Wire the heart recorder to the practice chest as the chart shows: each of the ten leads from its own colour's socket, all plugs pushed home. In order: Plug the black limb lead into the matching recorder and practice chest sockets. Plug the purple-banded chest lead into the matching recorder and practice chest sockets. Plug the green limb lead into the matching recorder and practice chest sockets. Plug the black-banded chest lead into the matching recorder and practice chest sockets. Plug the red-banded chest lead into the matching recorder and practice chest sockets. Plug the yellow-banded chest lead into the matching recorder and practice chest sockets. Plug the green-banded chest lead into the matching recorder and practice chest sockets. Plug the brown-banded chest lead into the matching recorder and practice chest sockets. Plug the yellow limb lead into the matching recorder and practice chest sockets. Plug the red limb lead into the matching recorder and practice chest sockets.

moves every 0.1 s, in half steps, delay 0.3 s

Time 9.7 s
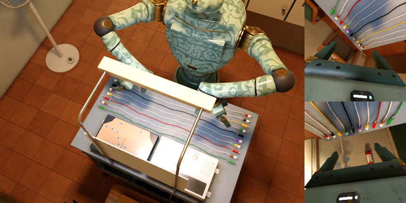C565 R439832438433567531458500409110e434752461 L574822373553583480499524597110e612747381

L537524489516532471500e489516493
L520510495508518485500e495510497
L506504499e498504498
Le496498501
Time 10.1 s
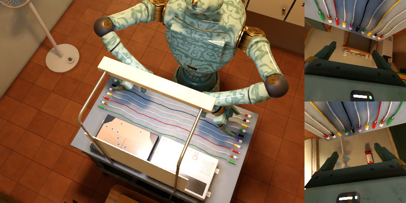C565 R439832438433567531458500409110e434753461 L585831369566569470538504592110e609751379

L500498500500500500500
hold
R497502505500500500460 L506502499500500500460
R481514511500502500460 L519514491500500500460
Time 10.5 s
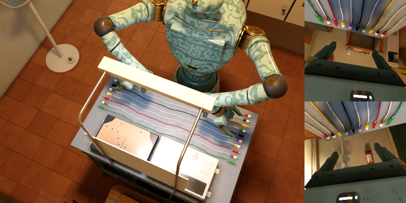C565 R439832438433567531458500409110e434752461 L587832368567567468543500590110e608752379

R468524515500502500460 L530526486500500500460e538540495
R466532517500500500460e469542527 L530534486500500500460e546550494
R474536516500500500462e469552527 L529538488500500500465e532546496
R478542513e476548519 L523542491
